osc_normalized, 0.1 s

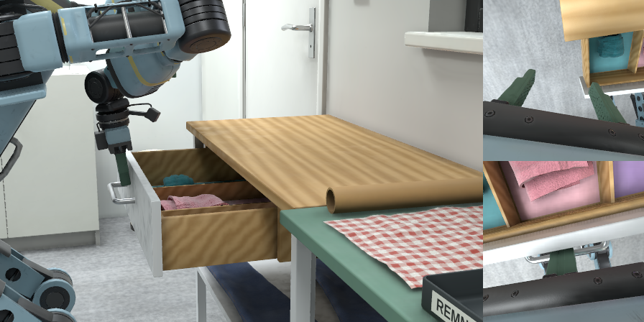R 292 4 719, 14 0 -99, 1 -100 0, 0. L 452 368 906, 0 0 -100, -35 -94 0, 84. Base. Camera 166 -1428 1085, 25 94 -22, 97 -26 0

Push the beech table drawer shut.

[0.119, 0.003, -0.005, 0.010, -0.111, 0.002, 1.00, 0.000, 0.000, 0.000, 0.000, 0.000, 0.000, -0.53, 0.000, 0.000, 0.000]
